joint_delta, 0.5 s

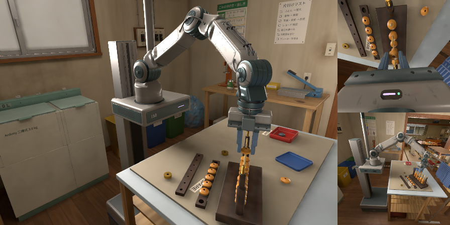R joints -5 54 -31 74 28 60 38, 673 -134 176, 0 0 -100, 92 39 0, 27. Torso joints 598. Base. Camera 901 -669 489, -68 66 -33, 70 71 -4

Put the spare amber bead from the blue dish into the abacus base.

R512550526510520435486485 B500500500
